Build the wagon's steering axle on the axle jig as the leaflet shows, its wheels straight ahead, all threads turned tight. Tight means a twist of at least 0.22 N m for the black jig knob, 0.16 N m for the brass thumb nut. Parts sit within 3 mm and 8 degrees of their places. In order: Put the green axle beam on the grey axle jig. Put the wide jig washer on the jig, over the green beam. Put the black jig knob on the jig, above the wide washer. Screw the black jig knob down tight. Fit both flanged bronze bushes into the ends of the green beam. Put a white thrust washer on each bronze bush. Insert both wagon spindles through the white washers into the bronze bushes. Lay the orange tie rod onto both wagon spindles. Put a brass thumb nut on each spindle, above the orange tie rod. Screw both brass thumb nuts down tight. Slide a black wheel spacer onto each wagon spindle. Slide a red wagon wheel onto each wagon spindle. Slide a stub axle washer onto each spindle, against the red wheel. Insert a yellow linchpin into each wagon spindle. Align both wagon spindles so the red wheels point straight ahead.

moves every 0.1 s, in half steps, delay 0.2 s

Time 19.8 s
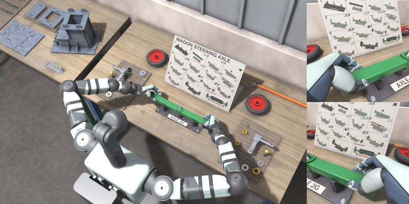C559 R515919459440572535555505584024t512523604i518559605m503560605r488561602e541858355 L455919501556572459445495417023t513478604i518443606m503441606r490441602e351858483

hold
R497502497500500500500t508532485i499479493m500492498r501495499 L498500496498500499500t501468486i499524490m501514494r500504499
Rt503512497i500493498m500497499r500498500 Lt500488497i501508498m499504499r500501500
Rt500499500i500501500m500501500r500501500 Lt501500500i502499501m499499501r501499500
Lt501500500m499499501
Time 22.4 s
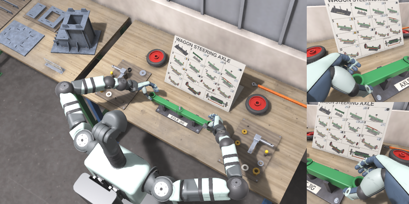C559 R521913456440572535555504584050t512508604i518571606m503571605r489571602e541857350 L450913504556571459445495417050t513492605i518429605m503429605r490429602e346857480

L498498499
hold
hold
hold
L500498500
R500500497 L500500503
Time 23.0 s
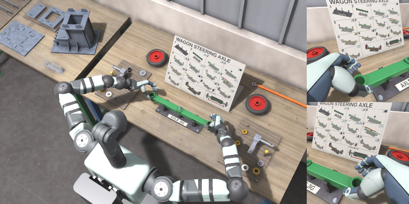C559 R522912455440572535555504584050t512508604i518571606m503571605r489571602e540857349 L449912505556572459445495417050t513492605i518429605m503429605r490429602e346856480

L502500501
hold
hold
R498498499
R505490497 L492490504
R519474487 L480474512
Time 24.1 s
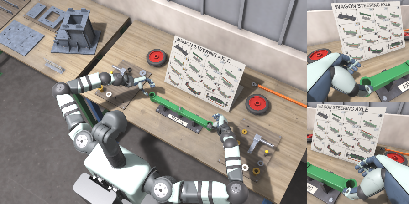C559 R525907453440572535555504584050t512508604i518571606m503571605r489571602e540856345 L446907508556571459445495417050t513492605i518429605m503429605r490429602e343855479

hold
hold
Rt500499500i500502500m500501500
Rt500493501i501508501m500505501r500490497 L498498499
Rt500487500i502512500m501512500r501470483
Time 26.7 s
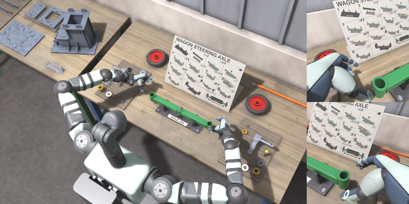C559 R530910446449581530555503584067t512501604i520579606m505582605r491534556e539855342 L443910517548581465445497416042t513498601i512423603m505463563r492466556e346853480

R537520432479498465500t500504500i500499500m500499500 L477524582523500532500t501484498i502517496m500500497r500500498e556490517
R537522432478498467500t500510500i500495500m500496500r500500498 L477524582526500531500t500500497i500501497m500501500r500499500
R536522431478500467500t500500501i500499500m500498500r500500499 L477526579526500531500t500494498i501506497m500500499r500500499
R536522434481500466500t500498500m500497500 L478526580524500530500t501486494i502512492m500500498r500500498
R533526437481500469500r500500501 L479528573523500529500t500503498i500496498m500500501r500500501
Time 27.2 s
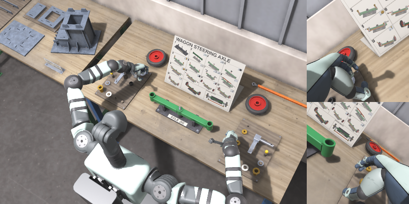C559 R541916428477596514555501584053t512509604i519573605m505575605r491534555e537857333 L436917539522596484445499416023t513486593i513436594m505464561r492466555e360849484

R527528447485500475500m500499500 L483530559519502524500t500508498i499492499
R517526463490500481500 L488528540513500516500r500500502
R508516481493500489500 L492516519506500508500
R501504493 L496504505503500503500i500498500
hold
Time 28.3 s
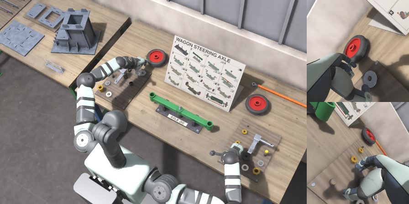C559 R550923415500600500555500583056t512505604i519573605m505574605r491534556e535861327 L432925556500600500445500417031t513491591i513430592m505464562r492466556e375850487

R498494499
R498464499500504500500
R501434498500510500500
R506430499500520500500 L497496497
R508448499500532500500
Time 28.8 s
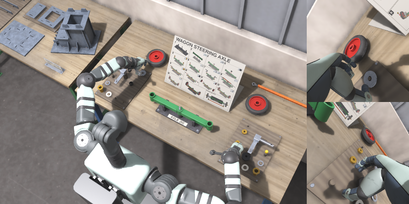C559 R550921415500600500556500583056t512505604i519573605m505574605r491534556e535861327 L432925556500600500445500417031t513491591i513430592m505464562r492466555e375850487

R510468498500538500500 L498496499
R510480498500538500500 L498496499
R510490498500538500500
R510494498500538500500e502458545 L498496499
R510498498500538500500e497446549 L498496499
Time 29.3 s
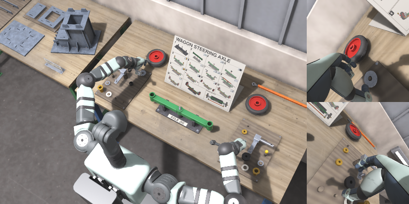C559 R552909415500600500576500565056t512505604i519573605m505574605r491534556e536851333 L431924556500600500445500417031t513491591i513430592m505464562r492466555e375850487

R510498498500538500500e490438554
R510498498500538500500e485436557
R510498498500538500500e480438559
R510498498500540500500e477440564
R510500498500540500500e474446567
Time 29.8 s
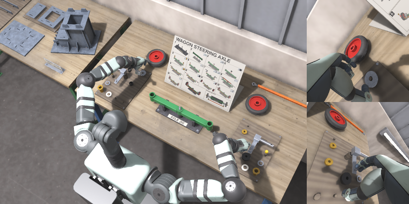C559 R556908414500600500594500535056t512505604i519573605m505574605r491534556e535838345 L431924556500600500445500417031t513491591i513430592m505464562r492466555e375850487

R511500499500538500500e471452567
R510500498500538500500e470458566 L498500496
R511498496500538500500e472468563
R511498496500538500500e474476561 L498500499
R511500496500538500500e475484559 L498500499
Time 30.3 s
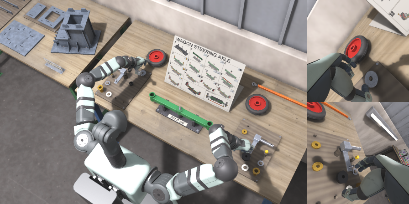C559 R559909414500600500600500500056t512505604i519573605m505574605r491534556e528824361 L431924556500600500445500417031t513491591i513430592m505464562r492466555e374850487

R511500496500538500500e475490559 L500502497
R511502496500538500500e477496556
R511504496500538500500e479500558
R511510496500538500500e483508556 L500500497
R511518496500538500500e494520552
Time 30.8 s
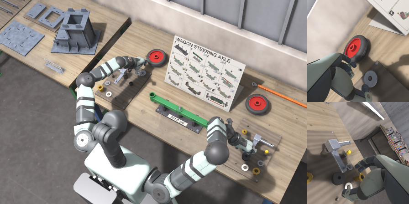C559 R562909414500600500594500466056t512505604i519573605m505574605r491534556e521820375 L431925556500600500445500417031t513491591i513430592m505464562r492466555e374850487

R511536496500536500500
R511552496500532500500 L500498497
R505558497500520500500 L500500497
R501552496500508500500
R498530496
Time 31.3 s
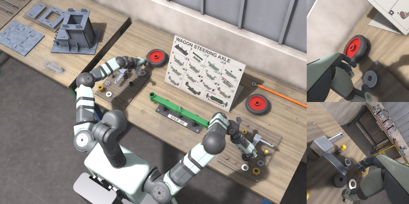C559 R565916414500600500578500437056t512505604i519573605m505574605r491534556e520826387 L431925556500600500445500417031t513491591i513430592m505464562r492466555e374850487

hold
L497498497
hold
hold
hold
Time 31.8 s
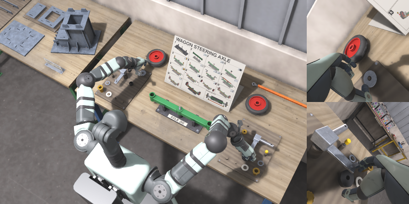C559 R565923413500600500575500434056t512505604i519573605m505574605r491534556e522831390 L431925556500600500445500417031t513491591i513430592m505464562r492466555e374850487

R500500497
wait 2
R504512498 L499520494503500500500
R507526501502502501500 L499542492504500498500
R504530501 L498550493
R500524500 L498536499
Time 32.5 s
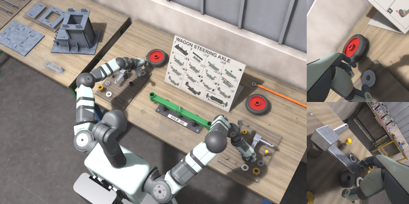C559 R566925413500600500575500434056t512505604i519573605m505574605r491534556e522831390 L431928555500600501445501417031t513491591i513430592m505464562r492466555e374851487

R500512497 L500520497
hold
L498498496
hold
Rt500503500i500499500m500498500 Lt500498499i500502499
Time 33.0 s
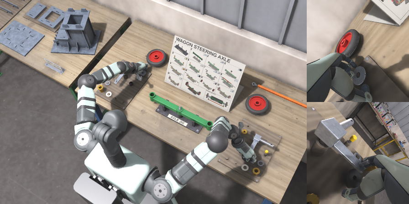C559 R566929414500600500575501434056t512505604i519573605m505574605r491534556e524835392 L431935555501600502445502417031t513491591i513430592m505464562r492466556e375855488

Rt500506500i500496500m500495500 Lt500495499i500505499
R498500499
Rt500505500i500496500m500495500 Lt500495500i500505500
Rt500505500i500495500m500495500 Lt501496500i501505500
Rm500495500 Li501505500
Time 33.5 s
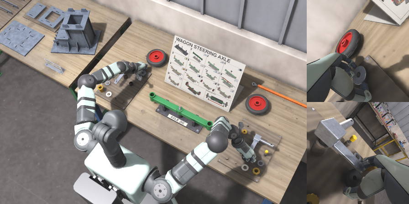C559 R566929414500600500575501434047t512510604i519570605m505569605r491534556e524835392 L431935555501600502445502417025t513487590i513434591m505464562r492466555e374855488

Rt500504500i500495500m500495500 Lt500501500i500501500
Rt500499500i500495500m500501500 Lt499499499i500503499m500500498r500500499
Ri500495500m500501500 Lt499497499i500504498m500500497r500500497
Ri500495500
Rt500504500i500499500m500497500 Lt501495499i501505499m500500497
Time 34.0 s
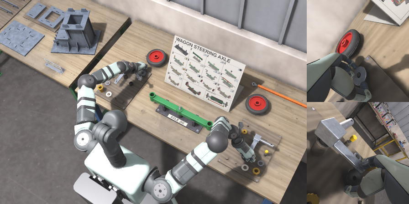C559 R566929414500600500575501434040t512512604i519564606m505566605r491534556e524835392 L431935555501600502445502417023t513486590i513437591m505464562r492466555e374855488

Rt501510499i500498499m500495499r500500498 Lt501497500i501504500m500500497r500500498
Rt501512499m500495499 Lr500500498
Ri500496499m500496499r500500497 Lm500500497r500500498
Rt500506500 Li500504499r500500498
Rr500500498
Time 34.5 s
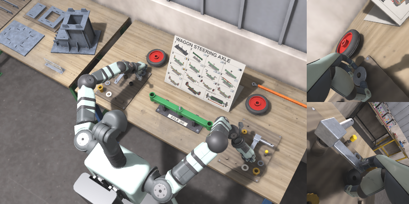C559 R566929414500600501575501434037t513514604i520563605m505565605r491534554e524835392 L431935555501600502445502417021t514485590i514437591m505464557r492466551e374855488

Rr500500498
R498498499i499497500m500497500r500500498 Lm500499499r500499499
R498494499 L497498497
R498490499t501507499r500501498 L498494499
R494488495 L498490499
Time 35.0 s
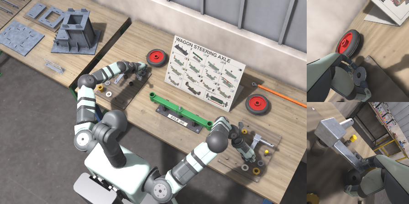C559 R566929414500600501575501434038t512513605i520563605m505564605r491534551e524835392 L431935555501600502445502417021t514484590i514437591m505463555r492465549e374855488

R489488491 L500486497
R483488486 L498480496501500498500t500496499i501505499
R476482485 L498476496t500497499i501504499
R462468487 L500470497m500500501
R452452492500498500500e475456490 L501468496i500503499m500500502r500500501
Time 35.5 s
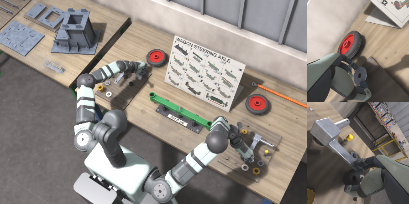C559 R564926412500600500575501434038t513513605i520563606m505564606r491535549e523832390 L431932555501600502445503417021t514484591i514438591m505463555r492465549e374854487

R452442505500486500500e461446494 L507464488500502500500t500498499
R456444516500476500500e459448493 L515464476500506500500
R468456518500468500500 L523468465500510500500
R479474516499462502500 L528476456500512500500
R487484516499460502500 L533484450500512500500
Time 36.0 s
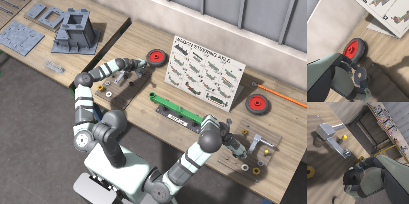C559 R553914413500600500582500443038t513513605i520563606m505564606r491535549e516820386 L433924552502600502443503418021t514484590i514437591m505463557r492465550e372849486

R489486514502460501500 L535486451500512500500e504492498
R489486514503460500500 L535488451500512500500e506496499
R487488513503460500500 L533486450500512500500
R487488513500460500500 L533486450500512500500
R487486513500460500500e510496469 L532486451500514500500
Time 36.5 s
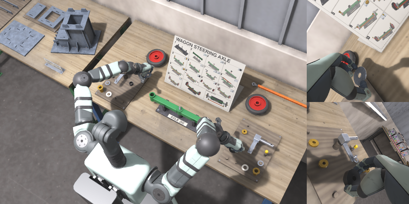C559 R549910417500600500597501476038t513513605i520563606m505564606r491535549e513814380 L442920540502600502434503425021t514484590i514437591m505463557r492465550e372845485

R489486514500460500500e515500466 L532488451500514500500
R489486514501460498500e513500464 L533488452500512500500
R487486513501462498500 L535486451500512500500
R487488513502462501500t499506499 L533486450500512500500
R487486513502460501500 L530488450500512500500
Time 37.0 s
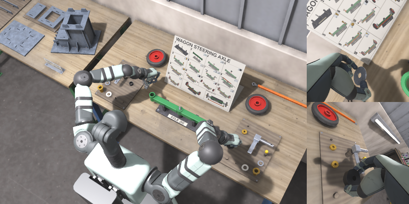C559 R546907421500600500599500512038t513513605i520563606m505564606r491535549e515813371 L451917528502600502426503433021t514484590i514437591m505463557r492465550e374842484

R487486513501460498500 L532488451500512500500
R487486513501460498500 L533486452500514500500
R489486514500460500500 L532486451500514500500
R489488514500460500500 L532488451498512499500
R487486513500462500500 L531488453498512499500e523498498
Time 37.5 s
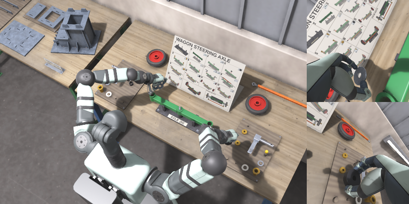C559 R543904425500600500589500547038t512513604i520563606m505564606r491535549e517813361 L461914516502600502418503442021t514484590i514437591m505463557r492465550e378839483

R487486513500460500500 L532488451500512500500e523498498
R487486513501460498500 L532488451500514500500
R487486513501460498500 L532486451500512500500t499498500r500500501
R487486513500460500500 L532486451500512500500
R489486514500460500500 L532488451500512500500
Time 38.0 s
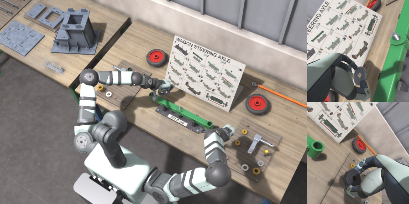C559 R540901429500600500566500575038t512513604i520563606m505564606r491535549e521816351 L470911503502600502412503452021t514484590i514437591m505463557r492465550e383836482

R489488514500460500500t501506500 L532488454500514500500
R486488514501462498500 L531488453500514500500
R486486514501462498500 L529486454500512500500
R487484513500460500500 L528488456498510499500
R487486513500460500500 L526490459498510499500
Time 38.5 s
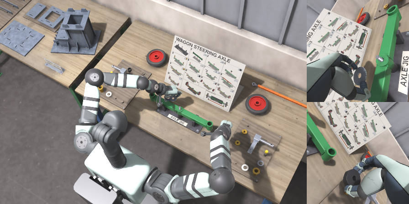C559 R537898433500600500536500593038t512513605i520563606m505564606r491535549e523819346 L479908491502600501407502462021t513484591i514438591m505463557r492465551e390833480

R486488514500460500500 L521494465500510500500
R486490514500460500500 L518496471500508500500
R487498513500464500500e514514514 L512504479500506500500
R488506511503470500500e514514514 L507510485
R492504506503482500500e508508512
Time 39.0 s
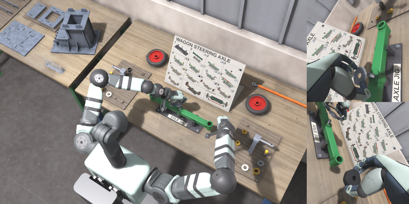C559 R535895437500600500500500600038t512513605i520563606m505564606r491535549e525821347 L485906482502600501405502470021t513484591i514438591m505463557r492465551e397831477

R494500501e502502510
Re501502506
hold
hold
hold
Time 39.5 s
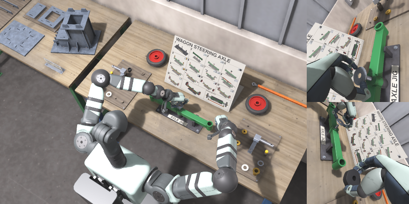C559 R533896438499600501489499599038t512513605i520563606m505564606r491535549e526823348 L486908481502600501404502471021t513484591i514438591m505463557r492465551e398832477

hold
R496498499 L497500500
R496498499498500499500
hold
L497498500
hold
L495502496501500498500
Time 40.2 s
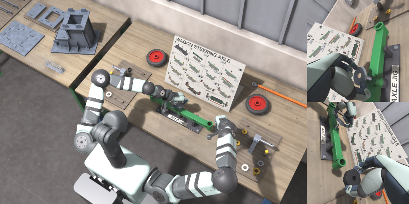C559 R533896438500600500489500599038t512513605i520563606m505564606r491535549e526822348 L486908481502600501404502471021t513484591i514438591m505463557r492465551e398832477

L494512492504502495500
L492516491505500494500
L492516494e498516509
L495510496501500498500
hold
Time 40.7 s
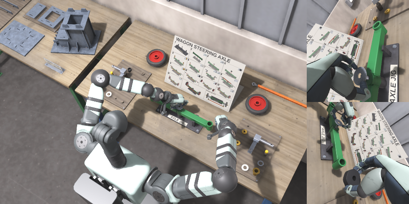C559 R533896438500600500489500599038t512513605i520563606m505564606r491535549e526822348 L486910480505600504404506471021t513484591i514438591m505463557r492465551e398833478

hold
hold
L499500502
L500502503
L500504503
L500504503
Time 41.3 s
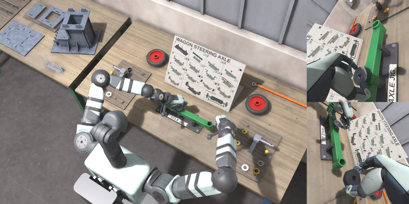C559 R533896438500600500489500599038t512513605i520563606m505564606r491535549e526822348 L486912480505600504404506471021t513484591i514438591m505463557r492465551e397835479

L499504502
Rt502507499m500497499 L498504499
L497504497
hold
hold
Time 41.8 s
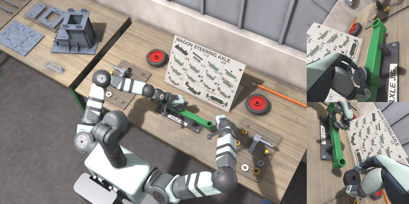C559 R533896438500600500489500599038t513513605i520563606m505564605r491535549e526822348 L486913481505600504404506471021t513484591i514438591m505463557r492465551e398836479

hold
Rt499506499 L497510500
L497520500
L497522500497500500500
L498516499
hold
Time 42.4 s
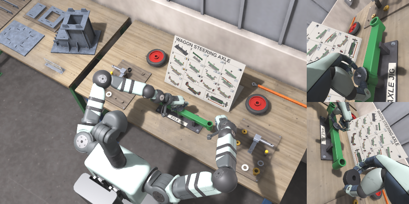C559 R533896438500600500489500599038t513513605i520563606m505564605r491535549e526822348 L486915481505600504404506471021t513484591i514438591m505463557r492465551e399837479

hold
hold
Lt500499500i500502500
Lt499500500i500501500m500500501
Lt500501500i500499500m500500501
Lm500500501
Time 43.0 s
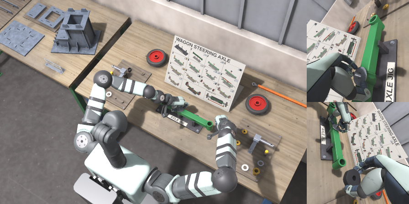C559 R533896438500600500489500599038t513513604i520563606m505564605r491535549e526822348 L486917481505600503404506471021t513484591i514438591m505463556r492465551e399838480

Lt500502500i500498500m500500501
Lt500502500i500498500m500500501
Lt498505500i499495500
Lt500506501i499494501m500500502r500501502
Lm500500503r500501503
Li500497501m500502506r500501504
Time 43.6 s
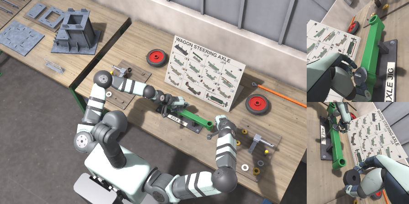C559 R533896438500600500489500599038t513513604i520563606m505564605r491535549e526822348 L486917481505600503404506471027t512488591i513434592m505462556r492465551e399838480

L497504497m500502507
Lm500501507
L497504497m500500507
L497502497m500499507
L498498496m500498507
